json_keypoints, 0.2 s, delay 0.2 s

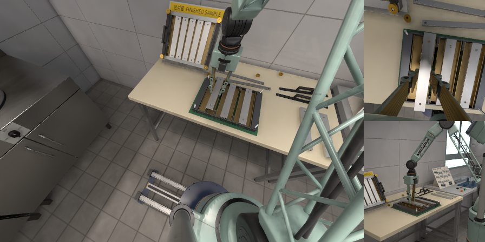R 625 259 85, 0 -2 -100, -1 -100 2, 39. Base. Camera 43 237 634, 47 20 -86, 39 -92 0
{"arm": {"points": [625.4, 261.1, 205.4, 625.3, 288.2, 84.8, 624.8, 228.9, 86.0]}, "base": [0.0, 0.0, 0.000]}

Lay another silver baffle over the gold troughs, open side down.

{"arm": {"points": [625.8, 272.8, 188.2, 625.8, 295.5, 68.2, 625.5, 249.9, 68.2]}, "base": [0.0, -0.1, 0.000]}
